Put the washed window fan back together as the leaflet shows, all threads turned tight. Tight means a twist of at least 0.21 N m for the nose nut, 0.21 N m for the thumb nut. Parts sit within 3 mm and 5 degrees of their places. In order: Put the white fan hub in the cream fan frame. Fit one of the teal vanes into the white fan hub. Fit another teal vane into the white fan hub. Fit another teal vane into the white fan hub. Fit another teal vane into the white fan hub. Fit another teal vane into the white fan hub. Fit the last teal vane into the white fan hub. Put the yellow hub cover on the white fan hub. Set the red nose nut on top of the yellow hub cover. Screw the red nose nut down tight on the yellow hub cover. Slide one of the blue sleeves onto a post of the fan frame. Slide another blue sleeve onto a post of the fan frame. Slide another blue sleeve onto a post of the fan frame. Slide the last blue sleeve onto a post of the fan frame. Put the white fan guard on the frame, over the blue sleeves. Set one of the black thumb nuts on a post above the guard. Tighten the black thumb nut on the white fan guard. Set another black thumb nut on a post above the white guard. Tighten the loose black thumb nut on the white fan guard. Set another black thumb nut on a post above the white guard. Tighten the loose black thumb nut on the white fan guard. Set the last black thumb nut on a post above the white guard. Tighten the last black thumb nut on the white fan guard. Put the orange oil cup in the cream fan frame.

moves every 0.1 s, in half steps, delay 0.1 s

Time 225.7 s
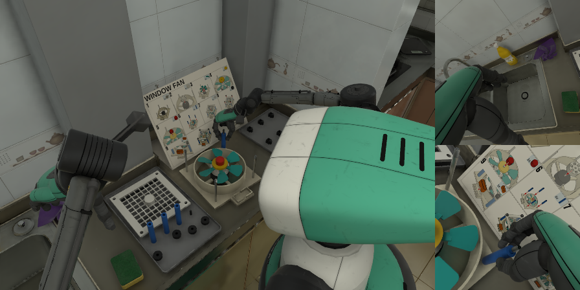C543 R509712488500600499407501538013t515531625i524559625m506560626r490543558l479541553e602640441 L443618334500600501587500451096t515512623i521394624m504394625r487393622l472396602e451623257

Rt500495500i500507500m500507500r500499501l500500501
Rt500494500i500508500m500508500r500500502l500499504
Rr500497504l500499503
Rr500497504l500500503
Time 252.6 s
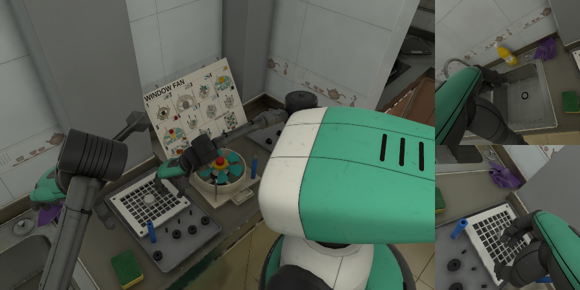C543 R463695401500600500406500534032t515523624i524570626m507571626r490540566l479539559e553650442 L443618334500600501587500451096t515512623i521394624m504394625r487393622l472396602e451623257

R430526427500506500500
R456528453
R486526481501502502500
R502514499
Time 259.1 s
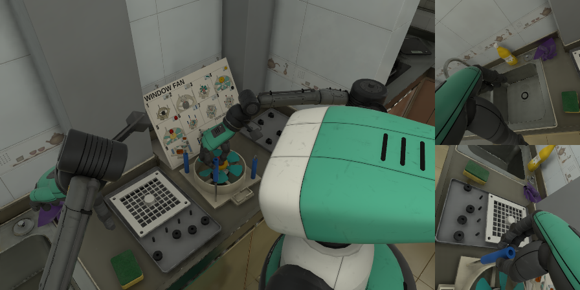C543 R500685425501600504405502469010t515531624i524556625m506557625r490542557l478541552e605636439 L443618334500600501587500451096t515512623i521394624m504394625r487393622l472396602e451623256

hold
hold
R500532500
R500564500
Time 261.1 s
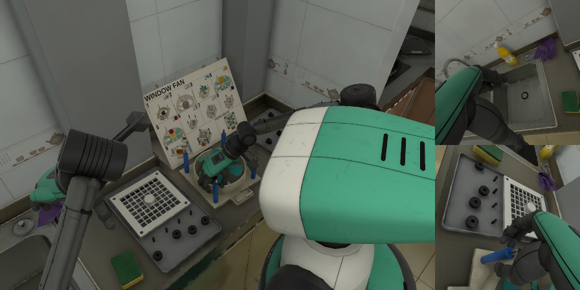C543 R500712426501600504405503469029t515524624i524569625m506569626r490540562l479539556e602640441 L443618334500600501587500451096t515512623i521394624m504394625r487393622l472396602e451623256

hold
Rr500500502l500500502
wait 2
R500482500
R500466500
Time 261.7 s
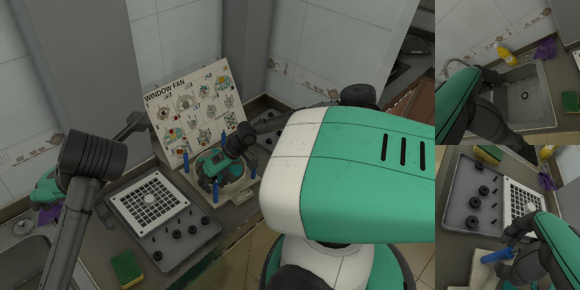C543 R500712426502600504405503469030t515524624i524569625m506570626r490540565l479539559e602640441 L443618334500600501587500451096t515512623i521394624m504394625r487393622l472396602e451623256

R500456500
R501456498
R502456499
R494458500500502500500t500496500i499504500m500503499
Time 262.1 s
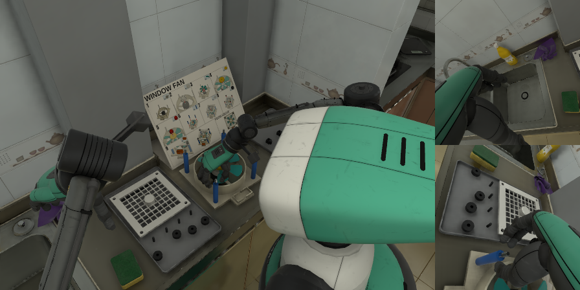C543 R500703425501600504405503469030t515524624i524569625m506570626r490540565l479539559e604638440 L443618334500600501587500451096t515512623i521394624m504394625r487393622l472396602e451623256

R466462498498508501500t500491500i499509500m500509499
R435470499498512501500t500490501i500510500m500510500
R414488499498516501500i500507500e418522525
R406504499498518501500m500503500
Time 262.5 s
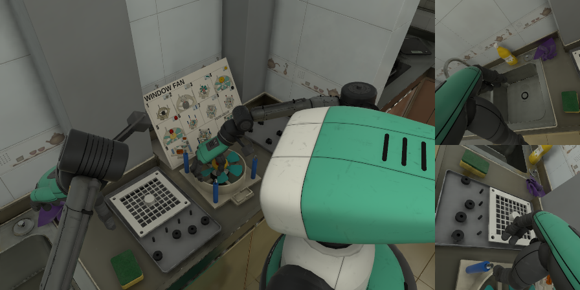C543 R493696425501600503403502474045t515517624i523577625m506577625r490540565l479539559e598640442 L444617334500600501587500451096t515512623i521394624m504394625r487393622l472396602e451623256

R404516500498518501500
R403524498498518501500
R407530497499518502500
R411534497501518502500
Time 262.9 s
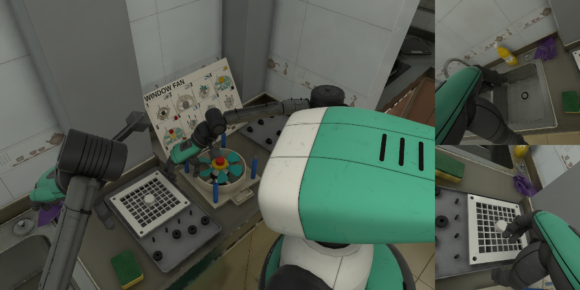C543 R470700425502600501401502488051t515514625i524580625m506580625r490540566l479539559e574647445 L443618334500600501587500451096t515512623i521394624m504394625r487393622l472396602e451623257

R414540499501518502500
R414544499499518502500
R416550498499518502500
R424552498499516502500
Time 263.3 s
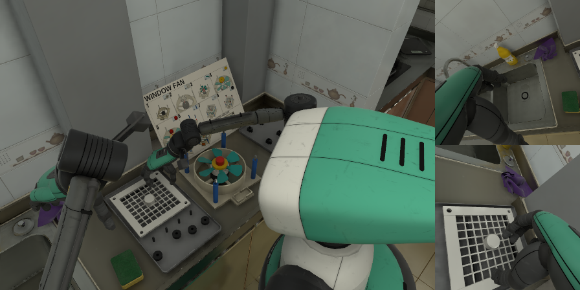C543 R454707425501600500400501500051t515514625i524580625m506580625r490540566l479539559e560651443 L443618334500600501587500451096t515512623i521394624m504394625r487393622l472396602e451623257

R454546499501510502500e455516482
R484534501
R501518502
hold
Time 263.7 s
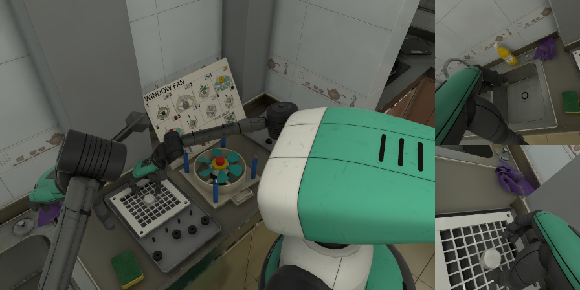C543 R443716425501600500400501507051t515514625i524580625m506580625r490540566l479539559e550656439 L443618334500600501587500451096t515512623i521394624m504394625r487393622l472396602e451623257

hold
hold
hold
hold
R500526500
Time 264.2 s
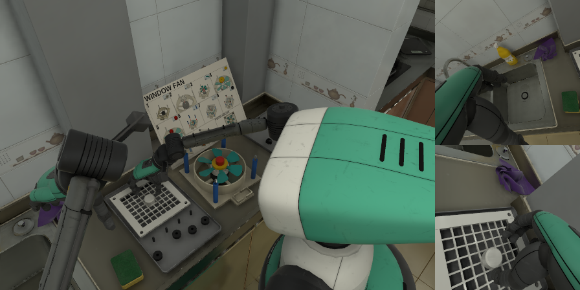C543 R444717425500600500400500507051t515514625i524580625m506580625r490540566l479539559e550656439 L443618334500600501587500451096t515512623i521394624m504394625r487393622l472396602e451623257

R500552500
R502554499
R501536502
R500518500
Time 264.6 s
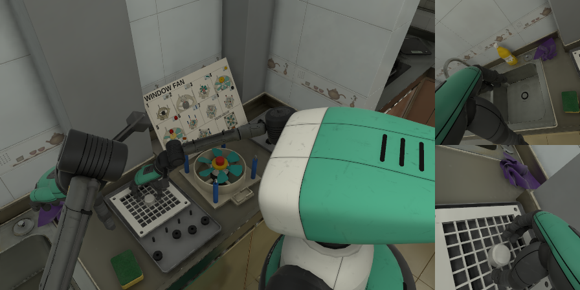C543 R444726425501600500400501507051t515514625i524580625m506580625r490540566l479539559e549660438 L443618334500600501587500451096t515512623i521394624m504394625r487393622l472396602e451623257

hold
R502500499
Rt500504500i500497500m500497500
Rt500506500i500495500m500495500
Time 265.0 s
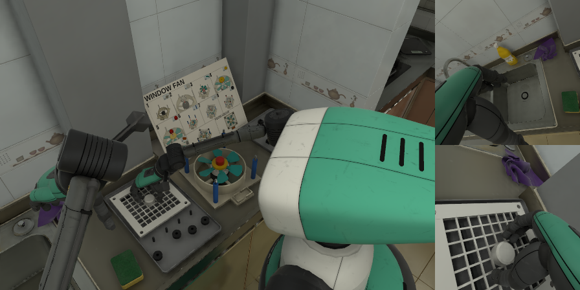C543 R444727425500600500400500507051t515514625i524580625m506580625r490540566l479539559e549660438 L443618334500600501587500451096t515512623i521394624m504394625r487393622l472396602e451623257

Rt500506500i500495500
Rt500500499i500495500m500495500
Ri500495500m500495500
Ri500495500m500501500
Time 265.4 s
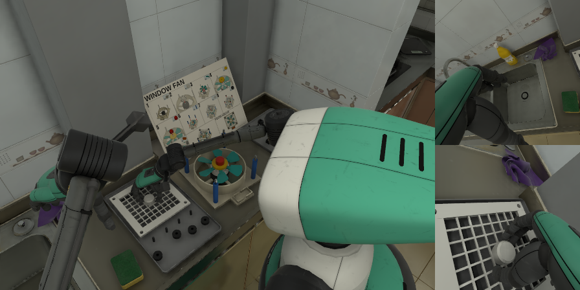C543 R444727425500600500400500507042t515518625i524574625m506576625r490540566l479539559e549660438 L443618334500600501587500451096t515512623i521394624m504394625r487393622l472396602e451623257

Ri500495500m500502500
Ri500495500
Rt500507500i500497499m500495499
Rt500510499i500497499m500493499r500500498l500501498
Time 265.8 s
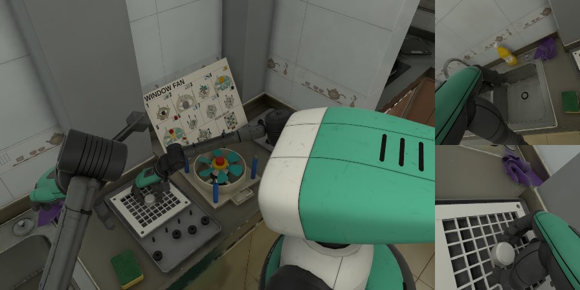C543 R444727425500600500400500507041t515516624i524569626m506576625r490540566l479539559e549660438 L443618334500600501587500451096t515512623i521394624m504394625r487393622l472396602e451623257

Rt500511499i499497499m500493499r500500497l501500497
Rt501510499i499495499m500494499l501500497
Ri499494499m500495499r500500497l501501498
Rt501510498i499492499m500495499r500500497l500500498
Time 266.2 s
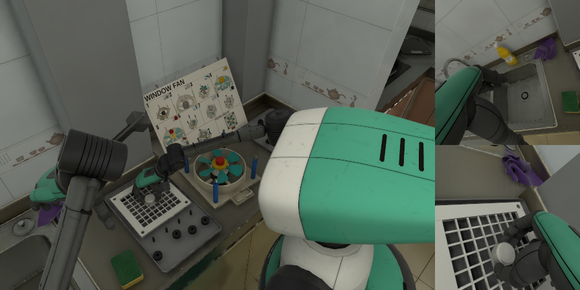C543 R444727425500600500400500507030t515523624i523568625m506569624r490540563l479539557e549660438 L443618334500600501587500451096t515512623i521394624m504394625r487393622l472396602e451623257

Rt501513497i499491498m500493498l500500498
R500496500t501514497i499491498r500500497l500500498
R500482500i499491498l500501498
R502460501r500501497l500501498
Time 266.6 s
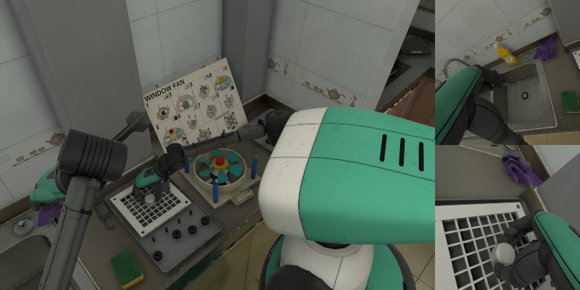C543 R444727425501600500400501507029t515523624i523567625m506568624r491540560l479540554e549660438 L443618334500600501587500451096t515512623i521394624m504394625r487393622l472396602e451623257

R520432511t501516497i499491498l500501498
R540410521500502500500m499493498r499501498
R550398527t502517496i499490497r499501499l500501499e554452528
R554400528500502500500t502519495i499489497m500491498e555452523
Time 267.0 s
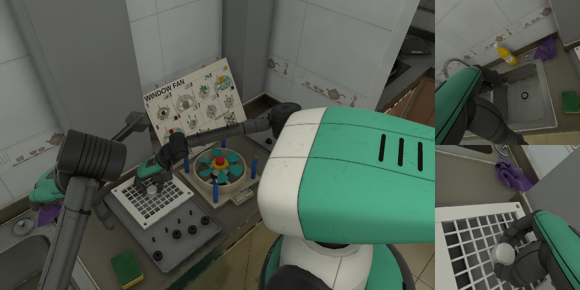C543 R448715427500600500400500508029t515523624i524567626m506568625r490541557l478541552e555655441 L443618334500600501587500451096t515512623i521394624m504394625r487393622l472396602e451623257

R560412532t502521494i498488496m500491497r500502499e562460519
R567428536499502498500e571468514
R580452543499502498500e580474509
R590474550e593476503
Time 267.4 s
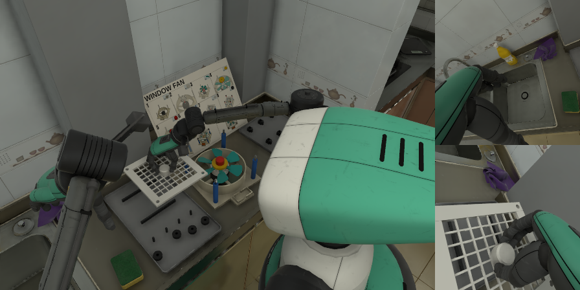C543 R462695435500600500400500510028t515523624i523566625m506567625r490543556l478542551e573645446 L443618334500600501587500451096t515512623i521394624m504394625r487393622l472396602e451623257

R598490554499502498500
R600494555
R602496555500502500500
R600496554500502500500
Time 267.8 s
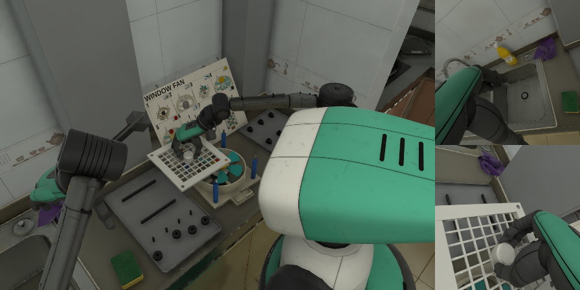C543 R480693445500600500401500511028t515523624i523566625m506567625r490543556l478542551e589642444 L443618334500600501587500451096t515512623i521394624m504394625r487393622l472396602e451623257

R600496554501502498500
R593498551501502498500
R560512532
R522524512
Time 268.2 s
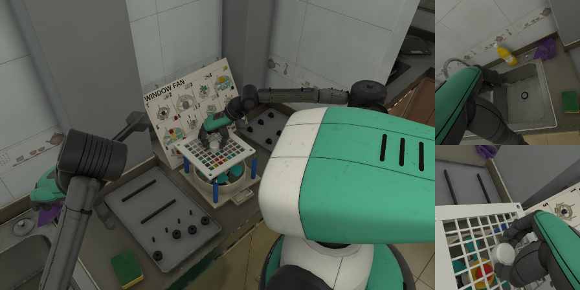C543 R501692456500600501401500512028t515523624i523566625m506567625r490543556l478542551e608636438 L443618334500600501587500451096t515512623i521394624m504394625r487393622l472396602e451623257

R500520500
hold
hold
hold
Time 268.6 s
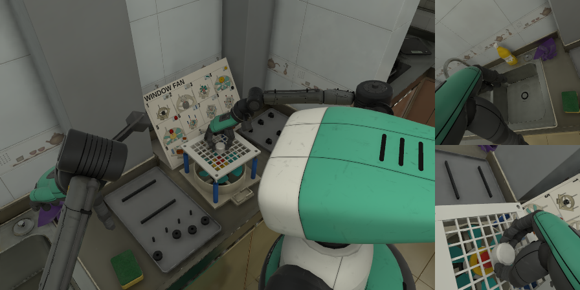C543 R504696457501600501401501512028t515523624i523566625m506567625r490543556l478542551e609636437 L443618334500600501587500451096t515512623i521394624m504394625r487393622l472396602e451623257

hold
hold
R500502500498502501500
R501506498499504502500
